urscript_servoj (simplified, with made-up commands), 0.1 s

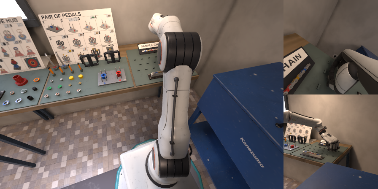R joints 20 27 79 -64 79 71, 644 -360 -3, 5 -4 -100, -12 -99 3, 0, tips 24 59 153, 27 72 155, 10 64 89, -15 61 80, -31 59 72. Torso joints 251. Base. Camera 12 109 510, 59 -21 -78, -36 -93 -1
servoj([0.3407, 0.4736, 1.3841, -1.1201, 1.3853, 1.2320])
rq_move(255)
set_thumb([0.024, 0.059, 0.153])
set_index([0.027, 0.072, 0.155])
set_middle([0.010, 0.064, 0.089])
set_ring([-0.015, 0.061, 0.080])
set_little([-0.031, 0.059, 0.072])
set_torso([0.251])
set_base([0.000, 0.000, 0.0000])

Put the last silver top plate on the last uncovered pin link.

servoj([0.3740, 0.4778, 1.3824, -1.1136, 1.3571, 1.2196])
set_thumb([0.028, 0.081, 0.141])
set_index([0.032, 0.052, 0.142])
set_ring([-0.015, 0.062, 0.079])
